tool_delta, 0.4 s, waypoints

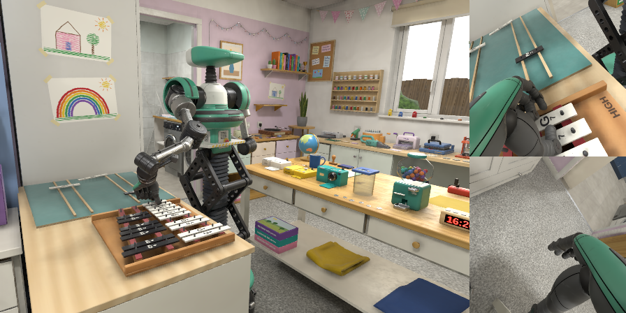R -193 379 2002, 27 96 -5, -74 24 63, 96, tips 15 -12 123, 21 106 124, 4 106 125, -13 107 122, -28 104 102. L -285 404 1052, 21 96 17, 60 1 -80, 14, tips 17 -26 106, 17 -68 108, 6 -44 74, -10 -41 64, -22 -40 57. Base. Camera 442, 1 20 98, 100 -3 0

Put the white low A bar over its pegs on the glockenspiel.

R500500500t500500500 L503497486500500500502t500502500i500499500m500500500r500501501l500500502 B500500500
